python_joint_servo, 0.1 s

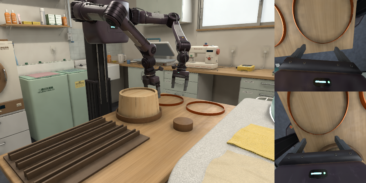R joints 84 4 -126 91 -44 -8 -83, 385 42 68, 3 15 -99, 98 -21 -1, 100. L joints 86 52 -127 93 -45 4 -152, 436 279 69, -3 -15 -99, -98 21 0, 100. Torso joints 864. Base. Camera 1082 -892 401, -64 72 -26, 75 66 -3
right.servo_j([1.465, 0.076, -2.206, 1.588, -0.770, -0.136, -1.443])
right.gripper.move(0.100)
left.servo_j([1.498, 0.907, -2.222, 1.615, -0.786, 0.062, -2.654])
left.gripper.move(0.100)
torso.move(0.864)
base.move(0.000, 0.000, 0.000)

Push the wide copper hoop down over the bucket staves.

right.servo_j([1.450, 0.070, -2.213, 1.572, -0.761, -0.143, -1.452])
left.servo_j([1.481, 0.902, -2.226, 1.602, -0.767, 0.059, -2.659])
